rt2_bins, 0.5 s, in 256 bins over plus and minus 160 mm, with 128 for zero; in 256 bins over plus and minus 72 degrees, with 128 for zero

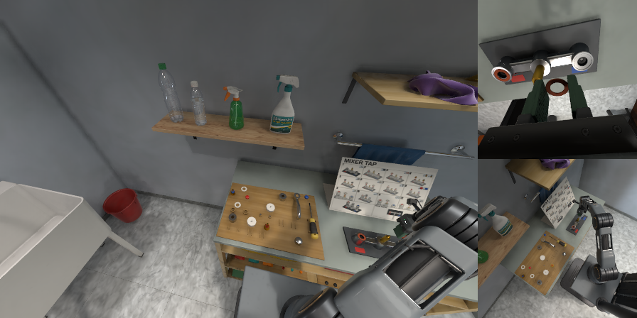R 436 -421 138, 0 0 -100, 1 -100 0, 30. Base. Camera 21 184 808, 72 16 -68, 21 -98 0

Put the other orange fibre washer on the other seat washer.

0 124 93 110 129 128 127 189 128 128 128
